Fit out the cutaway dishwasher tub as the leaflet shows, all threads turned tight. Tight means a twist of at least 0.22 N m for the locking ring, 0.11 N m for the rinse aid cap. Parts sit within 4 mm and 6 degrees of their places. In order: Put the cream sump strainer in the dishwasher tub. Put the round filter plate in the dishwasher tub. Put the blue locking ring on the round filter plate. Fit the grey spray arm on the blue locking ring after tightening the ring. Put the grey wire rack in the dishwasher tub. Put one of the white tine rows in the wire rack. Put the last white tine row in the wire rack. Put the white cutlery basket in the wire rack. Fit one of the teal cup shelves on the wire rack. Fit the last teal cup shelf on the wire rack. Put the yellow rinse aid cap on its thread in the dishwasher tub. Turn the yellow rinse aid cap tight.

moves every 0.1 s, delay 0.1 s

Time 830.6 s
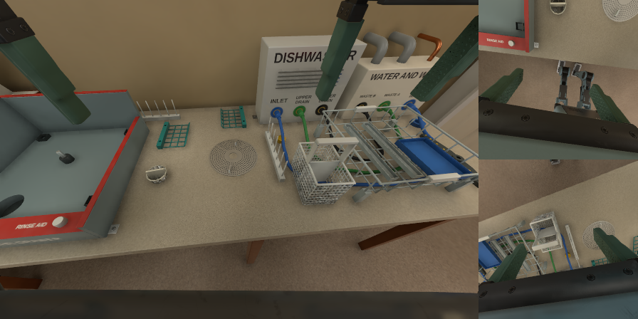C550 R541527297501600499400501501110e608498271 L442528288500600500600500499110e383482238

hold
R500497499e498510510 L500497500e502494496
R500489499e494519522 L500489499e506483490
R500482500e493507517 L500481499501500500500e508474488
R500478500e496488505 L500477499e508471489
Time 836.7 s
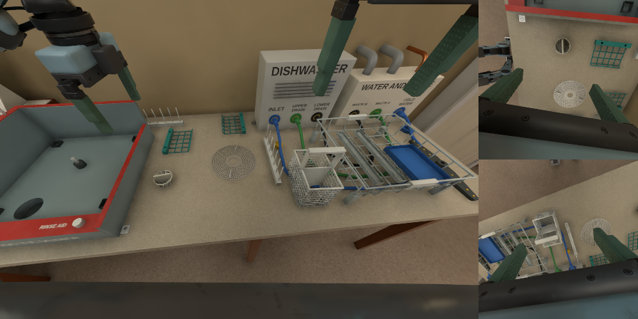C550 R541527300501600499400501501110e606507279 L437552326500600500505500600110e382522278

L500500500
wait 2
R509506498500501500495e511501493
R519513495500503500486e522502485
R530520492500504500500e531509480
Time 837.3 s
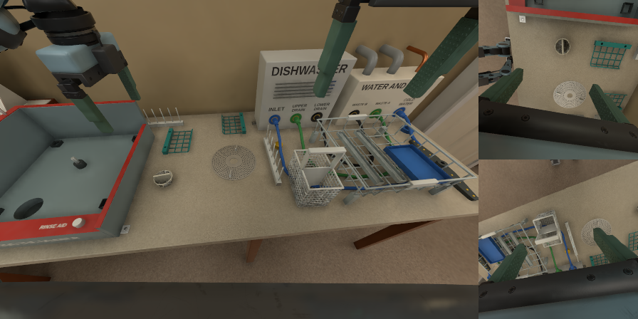C550 R541527300501600499400501501110e607507278 L437552326500600500504500600110e383522278

R538525491500505500490e536519478
R543530490500506501500e539525473
R545531489500506501492
R543529489500506500500
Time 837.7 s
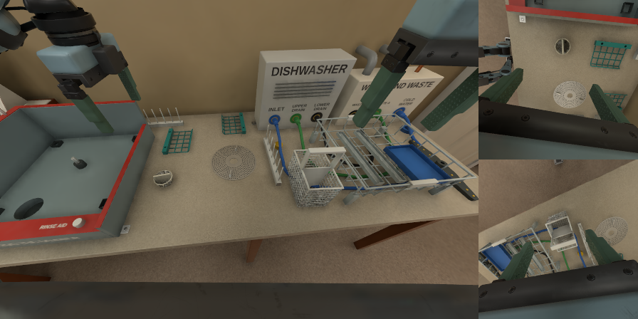C550 R556537296501600500400501507086e623515268 L437552326500600500504500600110e383522278

R538526490500505500496
R528520493500504500500
R519513495500503500500
R510506498
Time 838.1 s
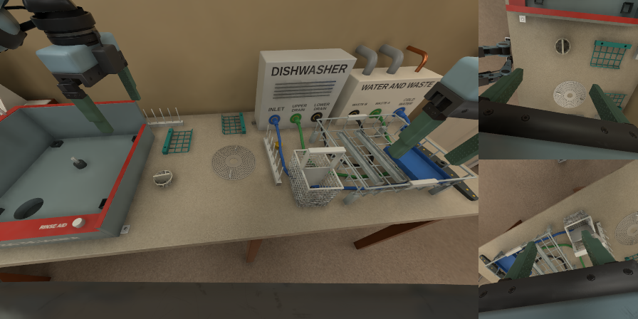C550 R574550291499600500401499516074e635525255 L437552326500600500504500600110e383522278

hold
hold
hold
hold
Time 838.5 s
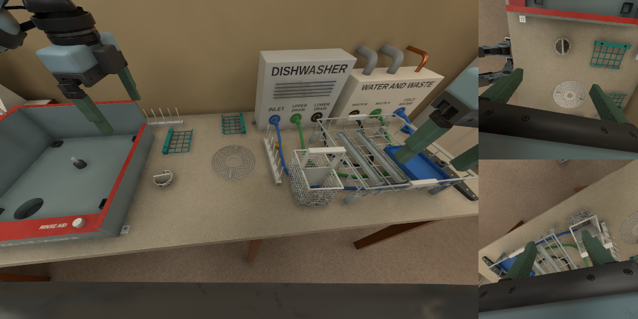C550 R577552291500600500402500517074e637527252 L437552326500600500504500600110e383522278

B500500501
B503498510
B509494527
R500501501 B514490544
B518488556
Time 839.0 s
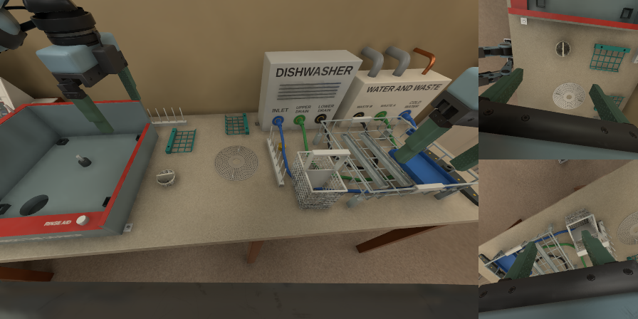C550 R577552291500600500402500517074e637527253 L437552326500600500504500600110e383522279

B519488560
B518488557
B515490547
B510494531
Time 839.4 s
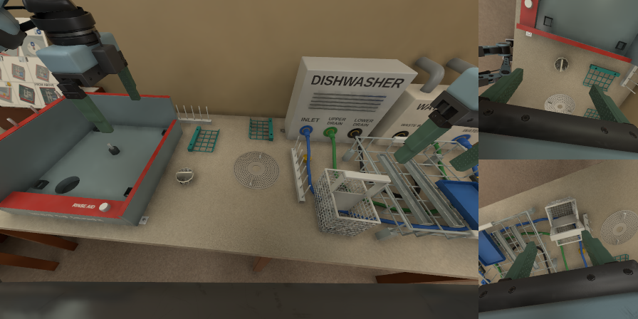C550 R577552291500600500402500517074e636527256 L437552326500600500504500600110e382522276

B504498513
hold
hold
hold
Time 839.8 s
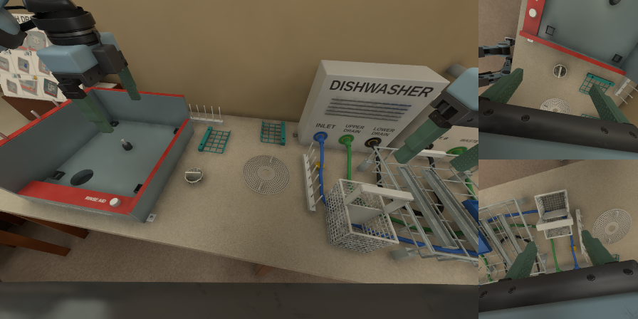C550 R577552291500600500402500517074e637527252 L437552326500600500504500600110e383522278

hold
L500500501
hold
hold
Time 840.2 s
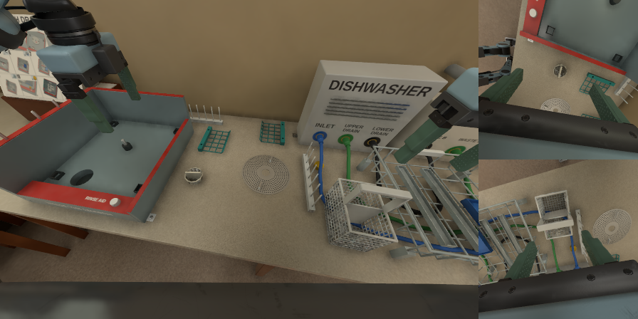C550 R577552291500600500402500517074e637527252 L437552326500600500504500600110e383522278

hold
hold
L505511501500500500490e500500500
L511523503500500500471e502501502
L517535505e505505506
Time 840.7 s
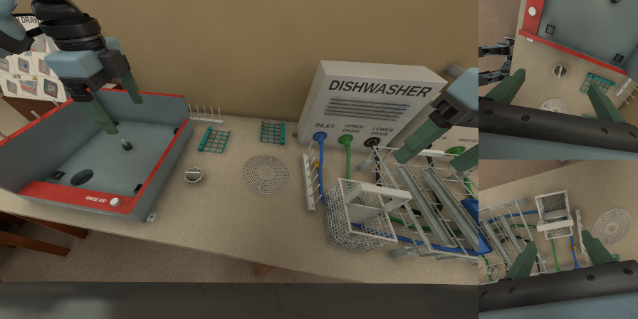C550 R577552291500600500402500517074e637527252 L438554326500600500504500600103e383522278

L522544507500500500472
L525551507
L525553507500500500477
L525553507
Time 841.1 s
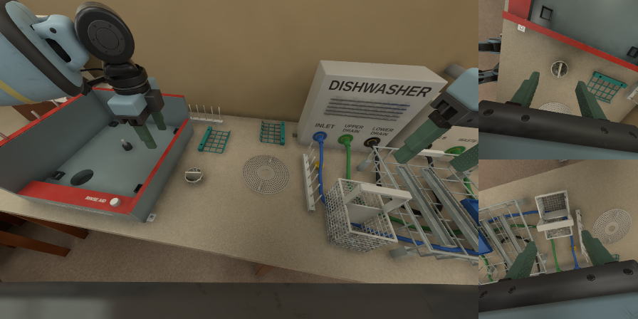C550 R577552291500600500402500517074e637527252 L447572329500600500504500600060e387527283

L524551507501500499489e516521514
L519543506e514516511
L513535504500500500493
L508527502
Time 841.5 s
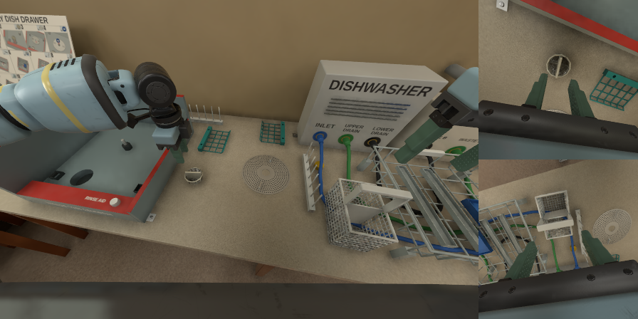C550 R577552290500600500402500517074e637527252 L457594332500600500504500600035e393536289

L504520501
L502511500
L500504500
hold
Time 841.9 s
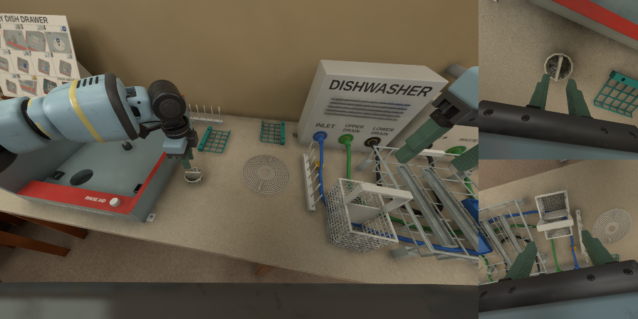C550 R577552290500600500402500517074e637527252 L460603332500600499504501600028e396541290

hold
L500510500
L500521501501500500500
L500529501
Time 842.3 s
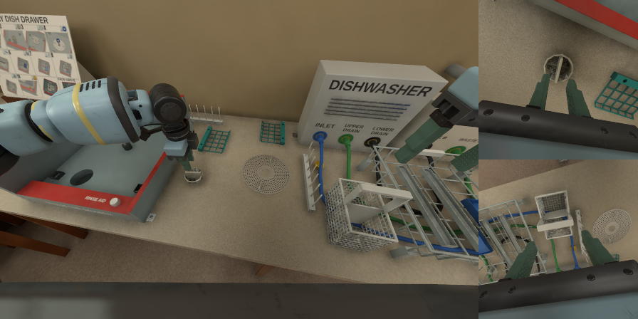C550 R577552290500600500402500517074e637527252 L459605332500600500504500600028e395542290

L500530501e503512501
L500525500500499499500
L501517500
L500509500500500500500
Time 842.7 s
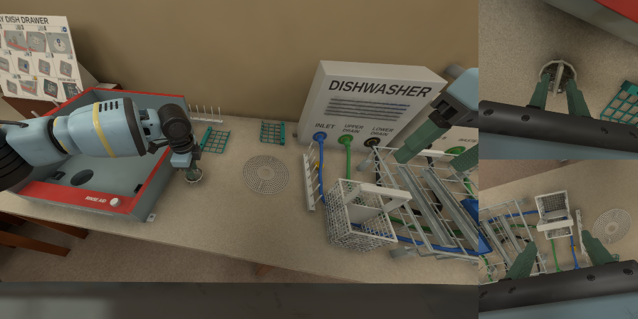C550 R577552291500600500402500517074e637527252 L459619332500600500503500600028e396548291

hold
hold
L500500500500500500472
hold
hold
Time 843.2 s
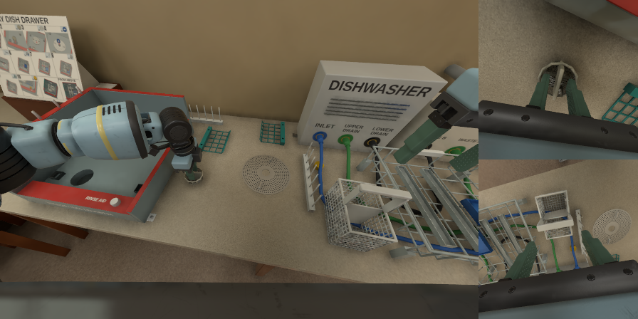C550 R577552291500600500402500517074e637527252 L459620332500600500503500600023e396549291

hold
L500498500
L499488499
L498475499
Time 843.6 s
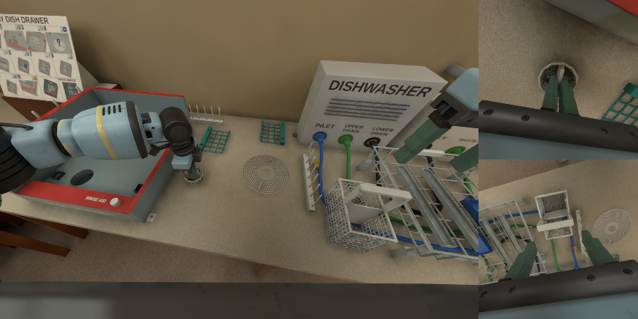C550 R577552291500600500402500517074e637527252 L459620332500600500503500600005e396549291

L492462499
L484454499500501500500e486477492
L472453499e479475486
L461458498500501500500e473480480
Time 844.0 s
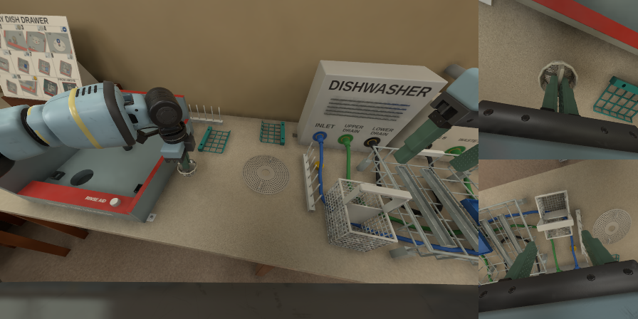C550 R577552291500600500402500517074e637527252 L456604332500600501504499600005e392542288

L451472498500502500500e469489475
L444485497499503500500e468497472
L442495497499503500500e470501471
L441500498e473503471
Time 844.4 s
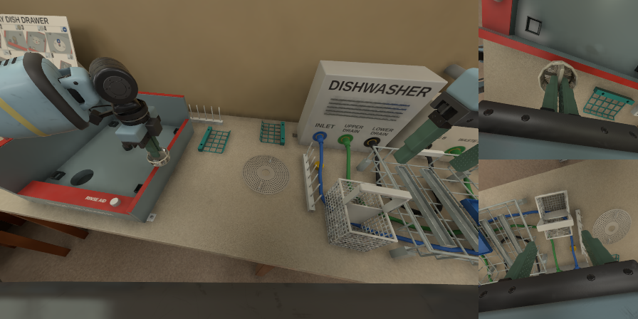C550 R577552291499600500402500517074e637527252 L435591331501600501507499600005e379536278

L440503498500502500500e475503470
L440505498500503500500
L440506498500503501500
L441507498500502501500
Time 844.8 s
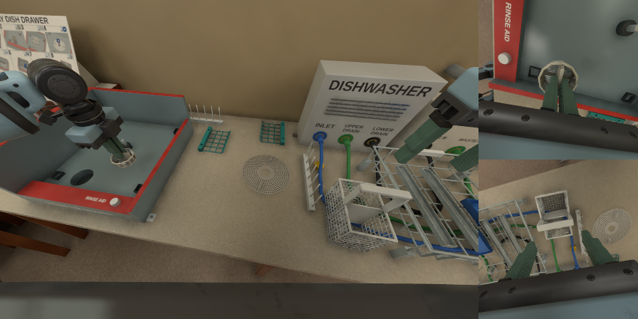C550 R577552291499600500402500517074e637527252 L408592330501600501511499599005e368538264

L441506497500502500500
L441507497500503500500
L444508498500503500500e493502487
L450510498e495501489
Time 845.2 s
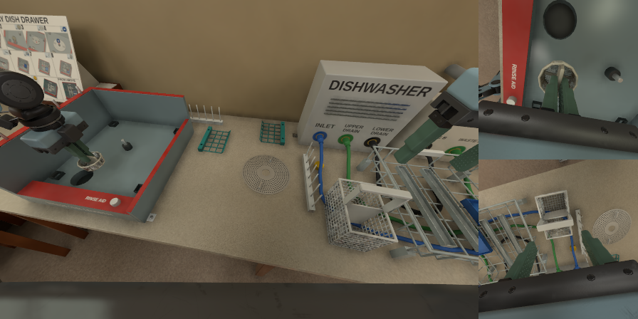C550 R577552291500600500402500517074e637527252 L382595329501600501515499599005e362540255

L462514499500501501500e497502493
L475518499500501501500
L487519500
L494518500
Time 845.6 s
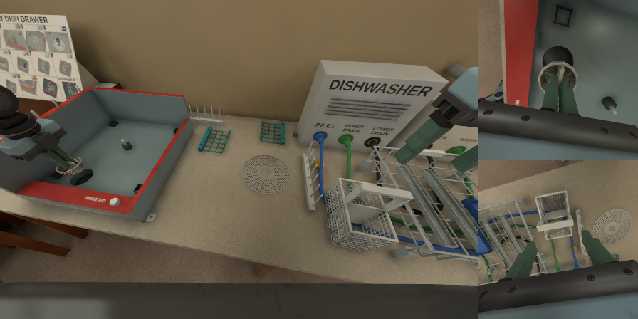C550 R577552290500600500402500517074e637527252 L365601329500600500517500599005e360541252

L498512500
hold
hold
hold
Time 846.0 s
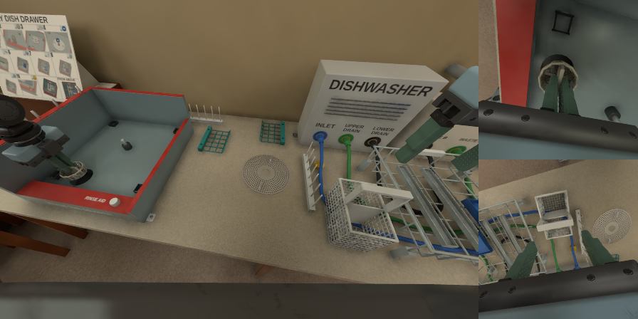C550 R577552290500600500402500517074e637527252 L363606329500600500517500599005e361543252

L501506500
L501512499
L500512499500501500500
L500510500
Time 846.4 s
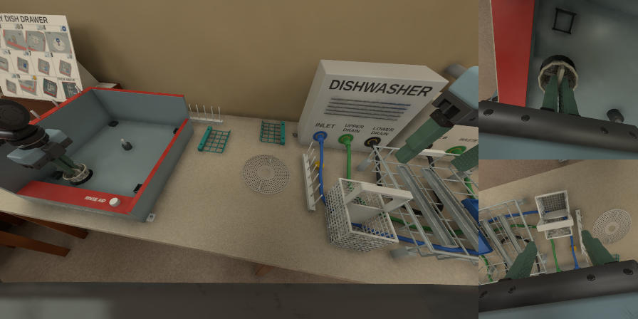C550 R577552290500600500402500517074e637527252 L363609328500600500517500599005e361543252

L500511500
L500512500
L500513500
L500512500
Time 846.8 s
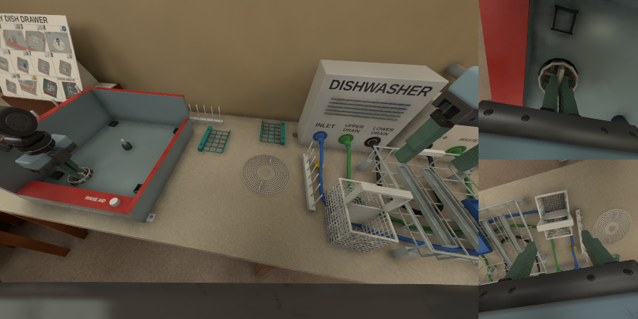C550 R577552290500600500402500517074e637527252 L363614328500600500518500598005e361545252

L500507501
hold
hold
hold
L500500500500500500513
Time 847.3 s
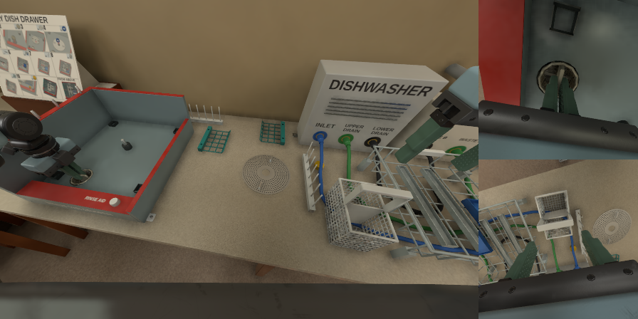C550 R577552290500600500402500517074e637527252 L363617328500600501518499598005e361546253

hold
hold
hold
L502494500500501500500
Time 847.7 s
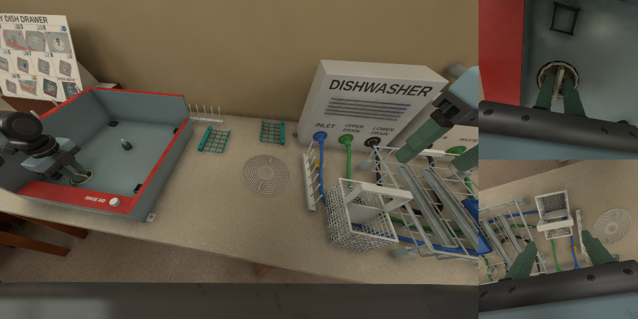C550 R577552290500600500402500517074e637527252 L363617328500600501518499598018e361546253

L504482499500503500500
L512474499500511500500
L525474499500523500500e500490500
L535479499500532500503
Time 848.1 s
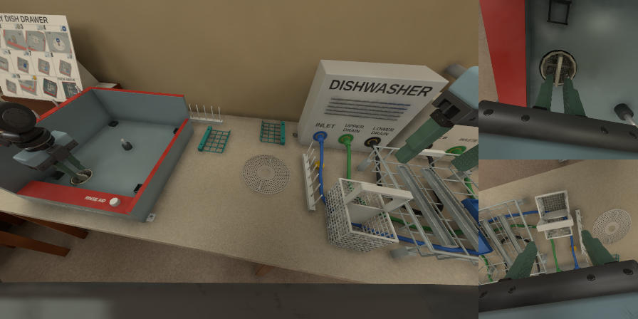C550 R577552290500600500402500517074e637527252 L367609328500600501530499595018e361544252

L540486499500536500500
L541493497499538500500
L542493498499538500500
L542493499499538500500e506496513
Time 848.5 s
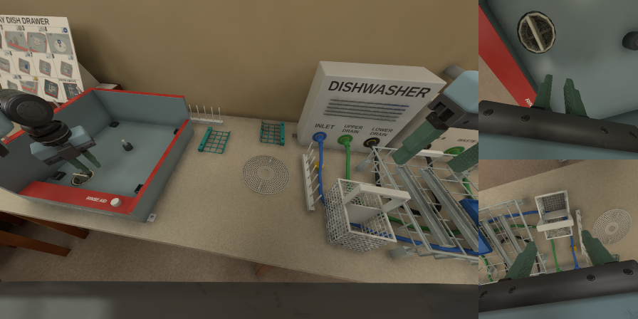C550 R577553291500600500402500517074e637527252 L383605328500600501571499570021e361543254

L542494499500538500500e507495514
L541493498500538500503e508496514
L541493498500538499500e509496515
L541495498499538499500
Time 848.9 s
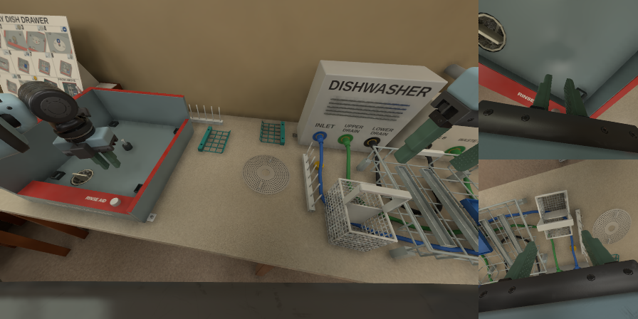C550 R577552291500600500402500517074e637527252 L403601327500600500599500512024e364541259

L541495499499537500500
L542495499500538500500
L541497498500538500500
L541498499500538500500e517496521
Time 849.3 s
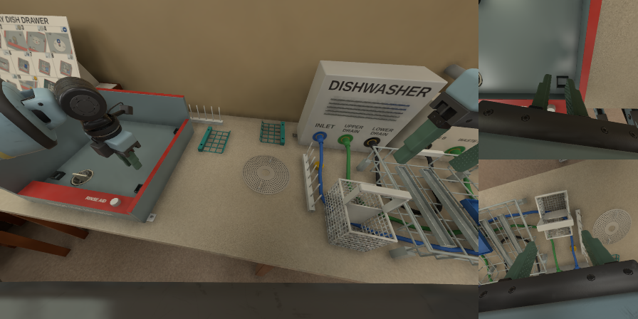C550 R577552291500600500402500517074e637527252 L422599326500600500589500455024e370540267

L541500499500537500503e518496521
L541500499500537500504e522498523
L541500498499538500500e521499521
L542500498500538500500e523499521
